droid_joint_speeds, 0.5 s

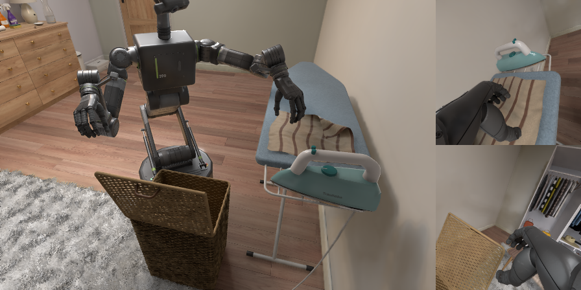R joints 38 23 18 128 23 -95 25, 521 -341 936, 50 16 -85, 83 -39 41, 60, tips 15 9 124, 21 84 126, 4 84 125, -12 85 122, -27 87 109. L joints 94 35 -56 70 49 -78 34, 709 286 950, 13 -3 -99, -98 -13 -12, 67, tips 14 -6 125, 21 -88 126, 4 -88 126, -13 -88 122, -27 -91 109. Torso joints 160. Camera 1347 -260 1400, -74 32 -59, 40 92 0

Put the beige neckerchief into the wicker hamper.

[-0.01, 0.00, 0.00, 0.00, 0.00, 0.01, 0.00, 0.37, 0.000, 0.000, 0.000, 0.000, 0.000, 0.000, 0.000, 0.000, 0.000, 0.000, 0.000, 0.000, 0.000, 0.000, 0.000, 0.00, 0.11, 0.05, -0.27, 0.16, 0.02, -0.42, 0.28, 0.000, 0.000, 0.000, 0.000, -0.004, 0.000, 0.000, 0.000, 0.000, 0.000, -0.004, 0.000, 0.000, 0.000, 0.000, 0.002]
